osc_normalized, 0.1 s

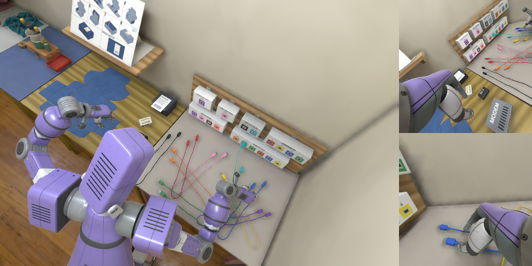R 427 -570 48, 60 -29 -75, -44 -90 -1, 16, tips 15 25 124, 15 68 125, 6 43 74, -10 40 66. L 459 219 263, 0 -1 -100, -82 57 -1, 15, tips 15 -25 124, 15 -68 125, 6 -43 75, -10 -40 67. Base. Camera -33 -281 1251, 51 5 -86, 27 -96 10

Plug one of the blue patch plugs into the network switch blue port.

[0.001, 0.001, -0.005, 0.000, 0.000, 0.000, 0.67, 0.000, 0.000, 0.000, 0.000, 0.000, 0.000, 0.000, 0.000, 0.000, 0.000, 0.000, 0.000, 0.000, 0.000, 0.000, 0.000, 0.000, 0.000, 0.67, 0.000, 0.000, 0.000, 0.000, 0.000, 0.000, 0.000, 0.000, 0.000, 0.000, 0.000, 0.000, 0.000, 0.000, 0.000]
